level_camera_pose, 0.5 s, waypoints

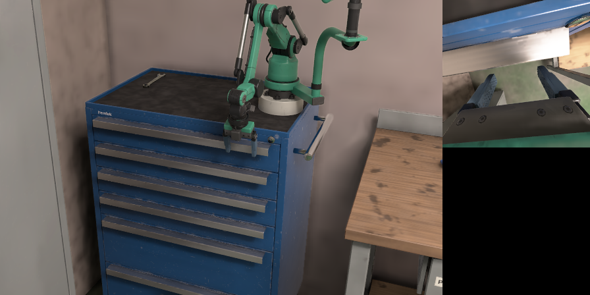R 65 621 1378, 10 96 26, 93 0 -36, 68. Camera 1543, 1 41 91, 100 -1 0
R516655594510596526593500464068

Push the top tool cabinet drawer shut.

R513640585510596526593500464076
